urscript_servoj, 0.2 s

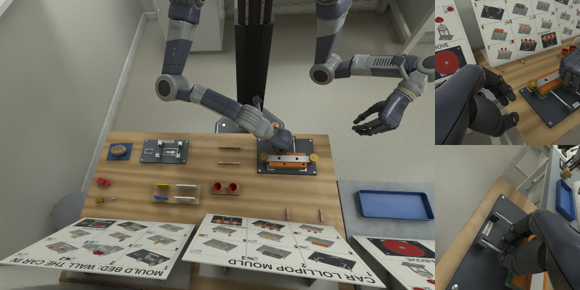R joints 16 44 -79 80 63 -59 -36, 399 95 857, 0 0 -100, 1 100 0, 1, tips 15 39 125, 24 55 126, 7 54 126, -9 40 66, -21 39 59. L joints 52 18 5 95 60 -114 -33, 376 337 972, -1 -59 -80, -97 21 -15, 16, tips 15 -31 124, 23 -62 125, 7 -62 125, -10 -40 66, -21 -39 60. Torso joints 647. Base. Camera 805 -30 1647, -45 -12 -88, -7 99 -10
servoj([0.2823, 0.7628, -1.3847, 1.4035, 1.1061, -1.0253, -0.6240]) # right
rq_move(253) # right
set_thumb([0.015, 0.039, 0.125]) # right
set_index([0.024, 0.055, 0.126]) # right
set_middle([0.007, 0.054, 0.126]) # right
set_ring([-0.009, 0.040, 0.066]) # right
set_little([-0.021, 0.039, 0.059]) # right
servoj([0.9147, 0.3208, 0.0828, 1.6612, 1.0546, -1.9865, -0.5786]) # left
rq_move(212) # left
set_thumb([0.015, -0.031, 0.124]) # left
set_index([0.023, -0.062, 0.125]) # left
set_middle([0.007, -0.062, 0.125]) # left
set_ring([-0.010, -0.040, 0.066]) # left
set_little([-0.021, -0.039, 0.060]) # left
set_torso([0.647])
set_base([0.000, 0.000, 0.0000])

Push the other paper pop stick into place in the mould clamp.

servoj([0.2853, 0.7605, -1.3867, 1.4058, 1.1038, -1.0258, -0.6236]) # right
rq_move(255) # right
set_thumb([0.015, 0.046, 0.122]) # right
set_index([0.023, 0.048, 0.124]) # right
set_middle([0.006, 0.053, 0.124]) # right
set_ring([-0.009, 0.040, 0.063]) # right
set_little([-0.021, 0.039, 0.056]) # right
set_little([-0.022, -0.039, 0.060]) # left
set_base([0.000, 0.000, -0.0006])
